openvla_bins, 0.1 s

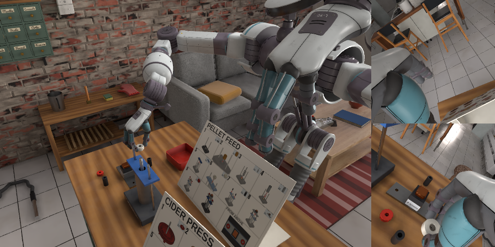R -207 97 1214, 3 86 50, -81 32 -49, 27, tips 22 31 153, 34 78 155, 9 79 154. L 157 -5 425, 2 86 51, 76 -34 55, 119, tips 21 14 152, 30 -130 154, 6 -130 154. Base. Camera 793, -3 -86 -51

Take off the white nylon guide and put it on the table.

126 135 137 128 131 130 25 128 128 128 128 128 128 128 128 128 128 128 128 128 128 128 255 128 128 128 128 128 128 128 128 128 128 128 128
